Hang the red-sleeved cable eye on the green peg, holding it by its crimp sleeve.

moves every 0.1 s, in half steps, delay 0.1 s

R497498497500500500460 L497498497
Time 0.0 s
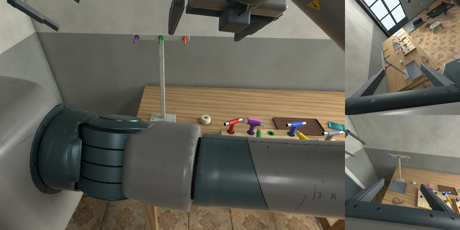C539 R518537365487560579599512508128e585550283 L418547437578562503473538412128e314570418

R501502504497496500460
R506508513493488498460
R512522524489480496460
R517538536486470496460
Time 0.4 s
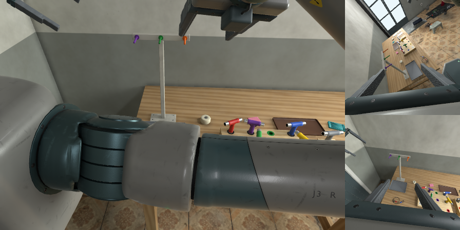C539 R518538367483562576599511513088e586552286 L418547436578562503473538412128e314570418

R517560543483464496460
R514580548482460494500
R508598550482458491460e495614613
R500612547484458490500e490606569
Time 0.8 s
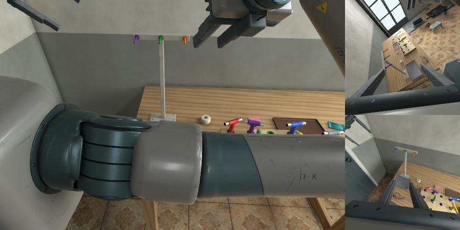C539 R521549375469570565594511532037e588569307 L418547437578563503473538411128e314570418

R492622543485458489500e488588526
R488628539487460487500e486582512
R484632534490460488500e486568493
R483634533490462488500
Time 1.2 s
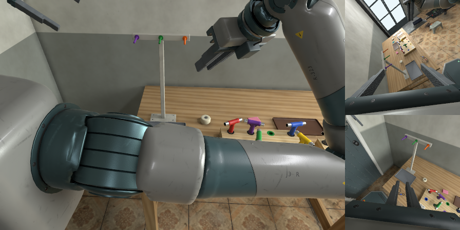C539 R520569382460576551585509553022e586583311 L418547436578562503473538412128e313570418

R480636529493464488500
R476634525493464488500e479576509
R473634520494466487500e485556494
R472634516494466487500e487546490
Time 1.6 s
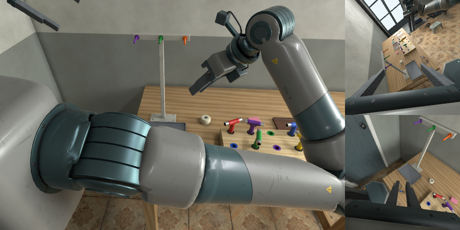C539 R517592387456581539572507569022e583595311 L418547437578562503473538412128e314570418

R471636509495466488500
R470636507495468488500
R468636506497468487500
R467634504497470487500
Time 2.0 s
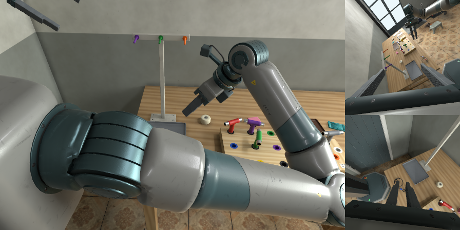C539 R512614389455585528559505581022e579604311 L418547437578562503473538412128e314570418

R464634501498468488500
R465634498498470488500
R465634498500470487500
R466636497500470487500e457570507
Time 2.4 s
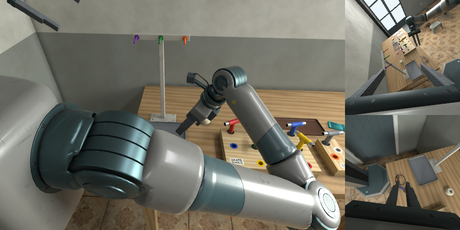C539 R507636390456588519544503590022e574615311 L418547437578562503473538412128e314570418

R466634497500470487500
R465634495500470487500
R465630495500470487500
R468622496500472487500
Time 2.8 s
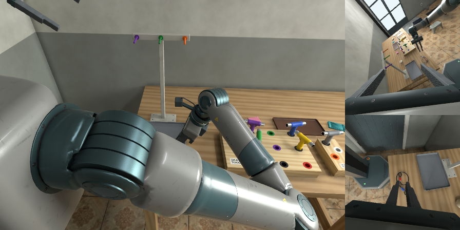C539 R502657390459591511529501596022e567625312 L418547437578562503473538412128e314570418

R472604495499476490500
R478584495499480490500
R486558496
hold
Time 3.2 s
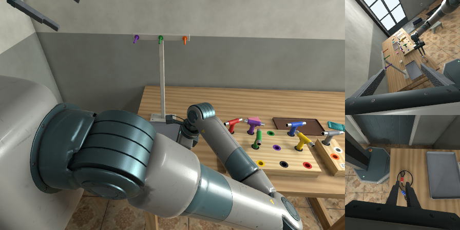C539 R498673389463593506516500599022e562631313 L418547437578562503473538412128e314570418

R496512498
hold
hold
hold
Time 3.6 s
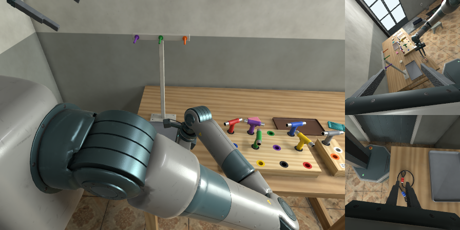C539 R497674389464593506516500599022e562632313 L418547437578562503473538412128e314570418

hold
R500498497500498500500
R500496497
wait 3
R490514501e486516502
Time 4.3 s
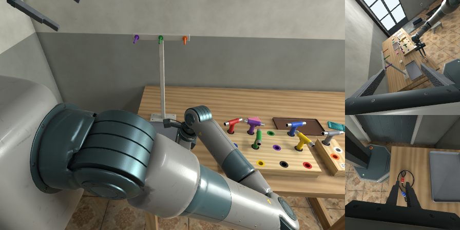C539 R497674389464593505515500599022e562632313 L418547437578562503473538412128e314570418

R483530504e477526501
R474550506
R471560506
R473562505500502500500
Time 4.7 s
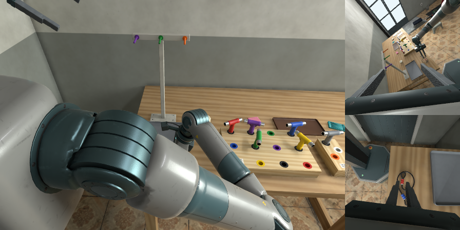C539 R494681390464593505515500599022e558636313 L418547437578562503473538412128e314570418

R476556502
R483544501
R487532500
R492518499
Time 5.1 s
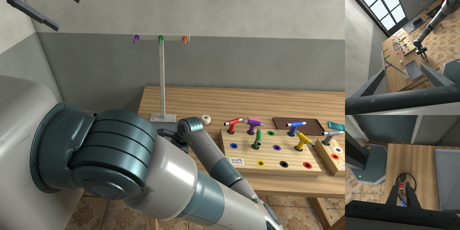C539 R491689391464593505516500599022e555640312 L418547437578562503473538412128e314570418

hold
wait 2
R499500498
R499502498
hold
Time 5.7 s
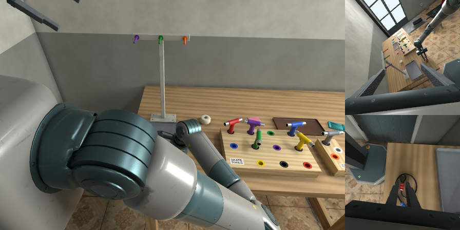C539 R490690391464593506516500599022e554640312 L418547437578562503473538412128e314570418

hold
R500502500500500500478
hold
hold
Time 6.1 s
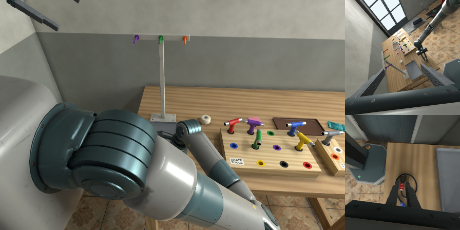C539 R490690391464593505516500599013e554640312 L418547437578562503473538412128e314570418

hold
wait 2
R500480500503500500500
R498456501506502501500
R498424507515506506500e515486490
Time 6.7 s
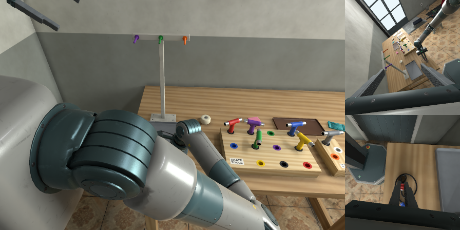C539 R490688391464593506516499599013e554640313 L418547437578562503473538412128e314570418

R497398513525510511500e522482476
R497380521533516517500e525478464
R496366529538518518500e523478462
R497362537539520519500e519482466
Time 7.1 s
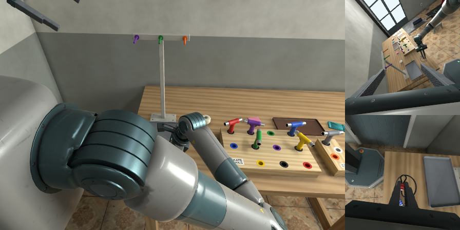C539 R490671394459588523524486596013e558636308 L418547437578562503473538412128e314570418

R497362544542520519500e511488470
R497366549542520519500e504498476
R498368554544520521500e496506483
R499372558544520521500
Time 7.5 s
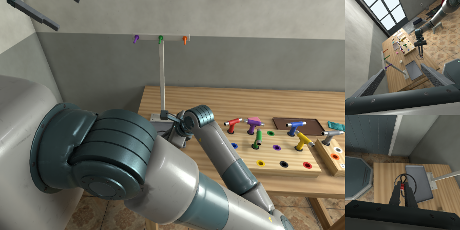C539 R490650402454576547536468587013e560635304 L418547437578562503473538412128e313570418

R500376562544520521500
R501380567544520521500
R501384570544520518500
R502386571544520518500
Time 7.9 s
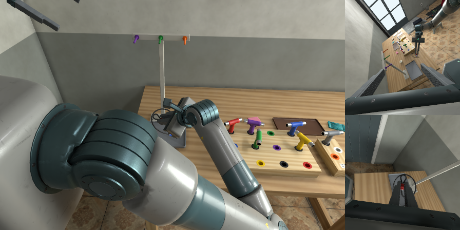C539 R490631412453557567550454574013e556638304 L418547437578562503473538412128e314570418

R502390574544520518500
R503394576544520521500
R504398577544522521500
R506402576544522521500
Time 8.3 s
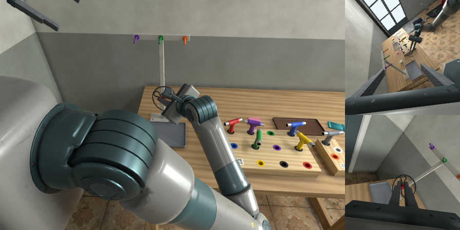C539 R491614425457534583562444555013e548646310 L418547437578562503473538412128e314570418

R506406576544522518500
R506410576544522518500
R507416575544520518500
R506426570541520518500
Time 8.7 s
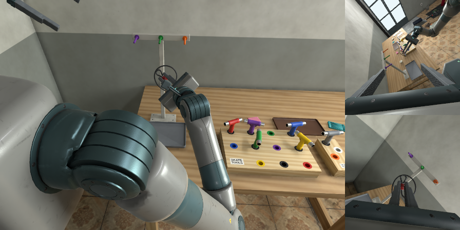C539 R492599437465509593573441534013e533655319 L418547437578562503473538412128e314570418

R507434562537518516500
R504446551527514514500
R503458541518510509500
R502472527509504505500
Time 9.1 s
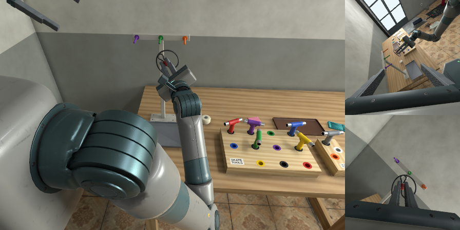C539 R493590447473491596580442517013e521659326 L418547437578562503473538412128e314570418

hold
hold
hold
hold
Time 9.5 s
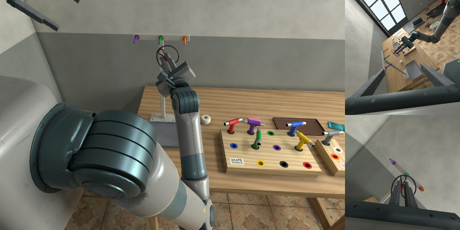C539 R493589449473489596580443516013e519659328 L418547437578562503473538412128e314570418

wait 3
R502498496
hold
hold
R494486508
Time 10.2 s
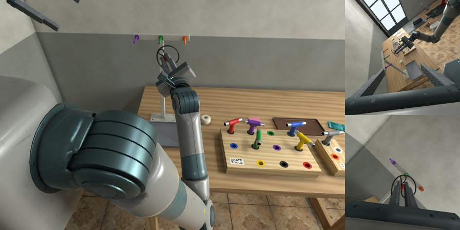C539 R493589449473489596580443516013e520659328 L418547437578562503473538412128e314570418

R487476519
R485472528
R487476534
R491484533
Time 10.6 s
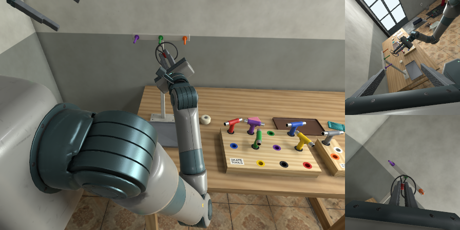C539 R491585453473489596580443516013e518658335 L418547437578562503473538412128e314570418

R496488532
R501494533
R503496534501500502500
R499500540500500513500
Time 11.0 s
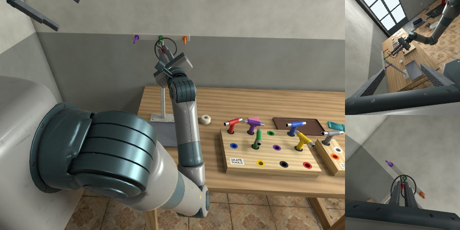C539 R491584458473489596580443516013e517657340 L418547437578562503473538412128e314570418

R496502545502500527500
R493502545502502537500
R495502541503502541500
R494504531501502538500
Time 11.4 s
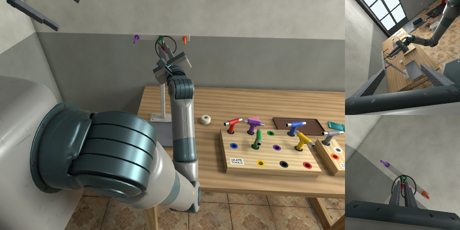C539 R490585466475484596589457515013e508658344 L418547437578562503473538412128e313570418

R498504523500500531500
R499502511501500520500
R499500506501500510500
hold
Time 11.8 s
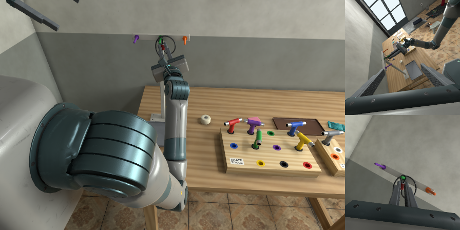C539 R490585469478480596594469515013e500659345 L417547437578562503473538412128e313570418

R500498497
hold
hold
hold
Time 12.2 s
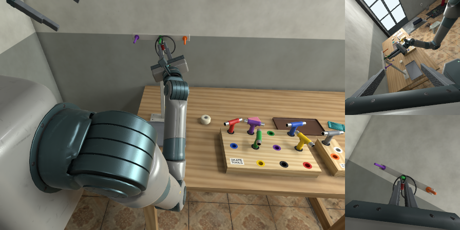C539 R490586469478480596594470515013e500660345 L417547437578562503473538412128e313570418

hold
R503496497
hold
hold
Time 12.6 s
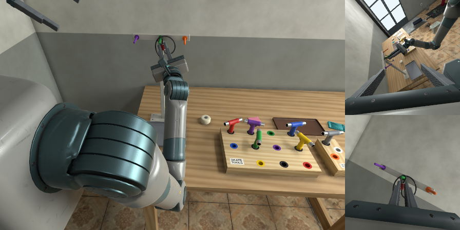C539 R490585469478480596594470515013e500659345 L417547437578562503473538412128e313570418

R500498497500500500525
R500498497
hold
hold
